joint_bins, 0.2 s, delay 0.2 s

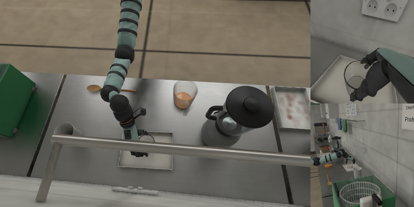R joints 5 58 52 -50 -61 59, 748 108 81, 1 42 -91, 100 -2 1, 79, tips 14 -1 125, 25 97 127, 5 89 126, -15 91 122, -37 89 109. Torso joints 224. Base. Camera 900 199 880, -41 -7 -91, -8 100 -4

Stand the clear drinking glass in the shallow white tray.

128 128 128 128 128 128 216 129 128 128 128 128 128 128 128 128 128 128 128 128 128 128 128 128 128 128
